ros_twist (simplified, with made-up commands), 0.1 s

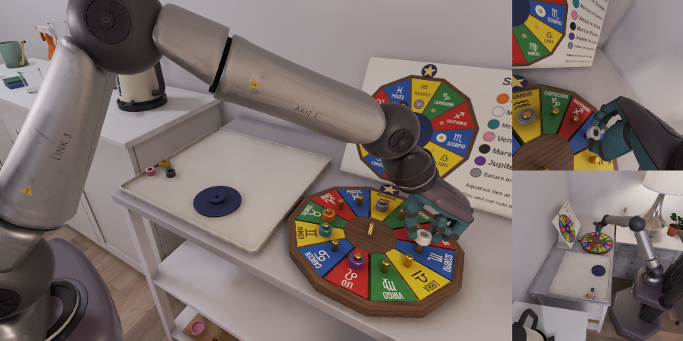R 604 -341 72, 0 0 -100, 70 -71 0, 20, tips 15 27 125, 24 62 125, 6 62 125, -10 41 60, -22 40 54. Base. Camera 133 -420 462, 56 62 -55, 73 -69 -3

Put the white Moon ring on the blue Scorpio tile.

twist: {linear: {x: 0.000, y: -0.005, z: -0.009}, angular: {x: -0.02, y: 0.03, z: 0.00}}
gripper: {position: 0.005}
thumb: {thumb_x: 0.000, thumb_y: 0.000, thumb_z: 0.000}
index: {index_x: 0.000, index_y: 0.000, index_z: 0.000}
middle: {middle_x: 0.000, middle_y: 0.000, middle_z: 0.000}
ring: {ring_x: 0.000, ring_y: 0.000, ring_z: 0.000}
little: {little_x: 0.000, little_y: 0.000, little_z: 0.000}
cmd_vel: {linear: {x: 0.000, y: 0.000}, angular: {z: 0.00}}
